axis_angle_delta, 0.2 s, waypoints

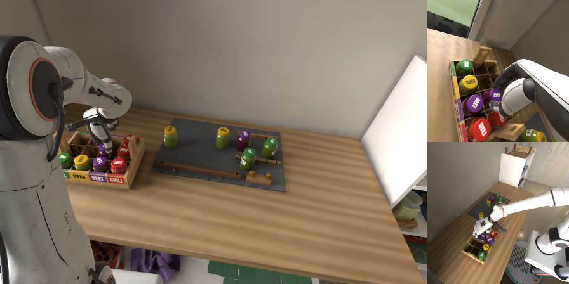R 573 192 115, 1 -1 -100, 69 72 0, 34, tips 21 37 176, 34 92 178, 8 93 178, -14 61 80, -32 59 72. Base. Camera -43 -206 743, 74 2 -67, 9 -99 7

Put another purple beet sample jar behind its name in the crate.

position: 0.0 -0.1 -1.4; rotation: 0.25 -0.95 -0.20 0.3; gripper: 1.9; thumb: 0.1 2.7 -0.8; index: -0.2 -1.3 -0.4; middle: 0.0 -1.4 -0.5; ring: 0.0 0.0 0.0; little: 0.1 0.0 0.1
base: 0.0 0.0 0.0
